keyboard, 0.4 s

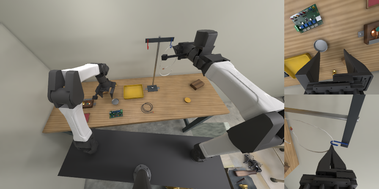R 179 292 523, -8 27 96, -5 -96 26, 0. L -270 615 392, 0 100 -1, -100 0 9, 75. Camera 1494, 0 83 56, 100 0 0

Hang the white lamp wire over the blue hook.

R> f1 z42
